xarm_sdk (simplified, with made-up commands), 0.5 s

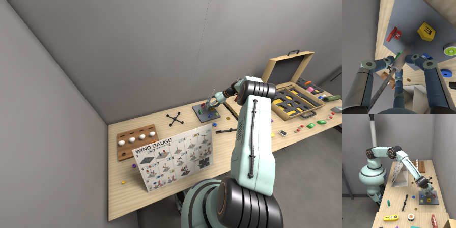R 569 -277 93, 23 53 -81, -96 -1 -28, 26, tips 0 -20 147, 20 12 147, -17 9 147. Base. Camera 43 189 771, 60 -17 -78, -27 -96 0
arm.set_servo_cartesian([569.3, -277.2, 93.2, -160.9, 30.5, -79.6])
arm.set_gripper_position(153)
arm.move_thumb(0.0, -19.6, 146.8)
arm.move_index(20.5, 11.9, 146.8)
arm.move_middle(-16.7, 9.5, 146.9)
base.move(0.0, 0.0, 0.0)

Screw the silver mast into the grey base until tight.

arm.set_servo_cartesian([569.4, -276.7, 93.1, -160.9, 30.5, -79.6])
arm.set_gripper_position(32)
arm.move_thumb(0.0, 2.8, 135.7)
arm.move_index(-3.1, -1.9, 132.4)
arm.move_middle(9.6, -5.3, 130.5)
base.move(-0.1, 0.0, 0.0)
